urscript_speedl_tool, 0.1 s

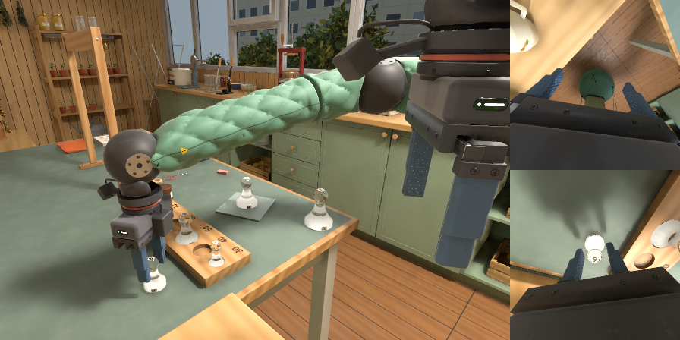R -190 360 446, 0 100 0, 24 0 97, 42. L 160 137 243, 0 100 0, 24 0 97, 110. Camera 406, 0 36 93, 100 1 0

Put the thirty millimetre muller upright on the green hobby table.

speedl(in_tool([-0.001, -0.002, -0.045, 0.00, 0.00, 0.00]), a=5) # right
rq_move(158) # right
speedl(in_tool([-0.002, 0.002, 0.003, 0.00, 0.00, 0.00]), a=5) # left
rq_move(0) # left
